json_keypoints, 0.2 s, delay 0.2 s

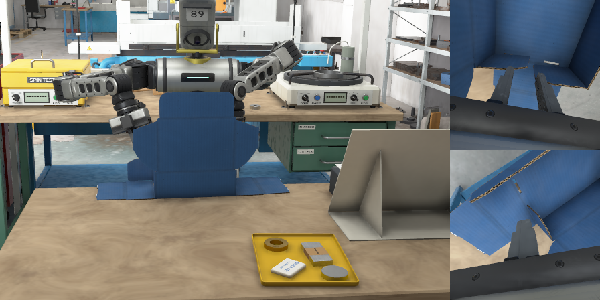R 532 -186 958, 25 31 -92, 16 92 35, 0. L 543 82 933, 9 0 -100, -100 -1 -9, 34. Base. Camera 2269 -108 1433, -96 9 -26, 9 100 2
{"right": {"points": [502.0, -223.3, 1068.1, 530.0, -195.6, 954.3, 533.3, -177.2, 961.3]}, "left": {"points": [532.3, 81.9, 1052.4, 516.5, 81.4, 930.4, 570.3, 82.1, 935.4]}, "base": [0.0, 0.0, 0.000]}

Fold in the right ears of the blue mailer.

{"right": {"points": [453.3, -274.7, 1036.5, 464.8, -241.8, 921.2, 468.2, -223.5, 928.5]}, "left": {"points": [529.8, 82.2, 1036.3, 513.8, 82.5, 914.1, 569.6, 83.2, 919.7]}}
